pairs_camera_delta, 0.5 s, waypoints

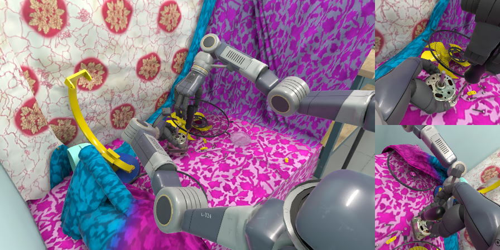R 5 -42 886, -8 86 50, -64 34 -69, 46, tips 15 16 124, 24 77 125, 6 77 125, -10 40 66, -22 40 59. L -43 52 971, 63 50 59, 27 56 -78, 68, tips 15 -6 125, 24 -88 125, 7 -89 126, -11 -43 56, -22 -42 51. Camera 675, -2 -81 -59

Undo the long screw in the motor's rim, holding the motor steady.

R: position x=+0 y=+0 z=+0 rotation rx=-1.1 ry=+9.2 rz=+5.6 grip=-1 thumb thumb_x=+0 thumb_y=+0 thumb_z=+0 index index_x=+0 index_y=+0 index_z=+0 middle middle_x=+0 middle_y=+0 middle_z=+0 ring ring_x=+0 ring_y=+0 ring_z=+0 little little_x=+1 little_y=-1 little_z=+1 | L: position x=+1 y=+0 z=-1 rotation rx=-0.1 ry=+0.0 rz=+0.0 grip=-15 thumb thumb_x=+4 thumb_y=-44 thumb_z=-9 index index_x=-2 index_y=+21 index_z=-2 middle middle_x=-1 middle_y=+23 middle_z=-5 ring ring_x=+1 ring_y=+0 ring_z=+1 little little_x=+1 little_y=+1 little_z=+1
